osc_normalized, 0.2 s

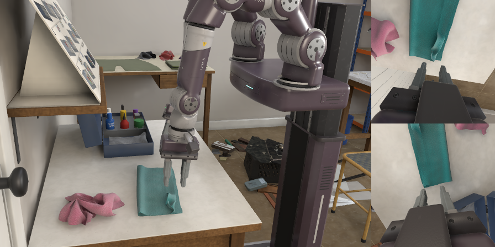R 392 11 96, 34 20 -92, 94 -12 32, 35. L 428 266 95, 10 2 -99, -99 7 -10, 35. Base. Camera 612 1099 574, -23 -91 -35, -97 23 3

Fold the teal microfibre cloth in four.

[0.128, 0.016, -0.035, -0.053, 0.095, -0.031, 0.26, 0.114, -0.012, -0.038, 0.006, 0.000, -0.020, 0.26, 0.000, 0.000, 0.000]
